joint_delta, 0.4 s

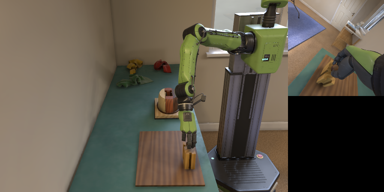R joints -54 127 77 11 130, 564 -504 904, 0 0 -100, 100 -5 0, 19, tips 15 30 124, 24 63 125, 6 65 125, -10 41 57. Torso joints 647. Base. Camera 1395 -683 1547, -90 -1 -44, 1 100 -4

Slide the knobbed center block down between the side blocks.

R502499501500499486t501514496i499494498m500493497r500500499 T546 B500500500
